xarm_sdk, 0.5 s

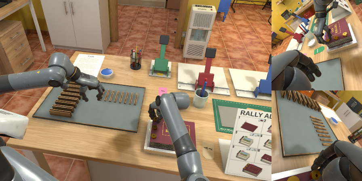R 665 -87 92, -1 -1 -100, 42 91 -1, 17, tips 17 30 123, 25 63 125, 6 65 124, -13 40 63. L 515 173 225, 1 1 -100, -76 65 0, 37, tips 16 -20 123, 26 -74 125, 6 -73 124, -13 -40 66. Base. Camera 12 -329 870, 66 37 -65, 50 -86 3
right.set_servo_cartesian([665.2, -86.5, 91.6, -179.2, -0.2, 155.2])
right.set_gripper_position(154)
right.move_thumb(16.6, 30.1, 123.4)
right.move_index(25.0, 63.4, 124.6)
right.move_middle(5.6, 64.6, 123.8)
right.move_ring(-13.2, 40.3, 62.6)
left.set_servo_cartesian([515.2, 172.6, 224.9, 180.0, 0.6, -130.4])
left.set_gripper_position(325)
left.move_thumb(16.5, -20.2, 123.3)
left.move_index(25.9, -73.5, 124.9)
left.move_middle(5.6, -73.3, 124.4)
left.move_ring(-13.1, -40.4, 66.3)
base.move(0.0, 0.0, 0.0)

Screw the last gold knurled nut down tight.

right.set_servo_cartesian([666.3, -82.4, 92.5, -179.4, 0.2, 94.7])
right.set_gripper_position(8)
right.move_thumb(18.2, 45.8, 119.3)
right.move_index(23.9, 53.1, 122.5)
right.move_middle(5.6, 57.5, 121.8)
right.move_ring(-13.3, 41.4, 57.6)
left.set_servo_cartesian([515.4, 172.8, 224.8, 179.9, 0.6, -130.4])
left.move_thumb(16.6, -19.5, 123.5)
left.move_index(25.9, -73.0, 125.0)
left.move_middle(5.6, -73.0, 124.5)
left.move_ring(-13.3, -40.7, 66.2)
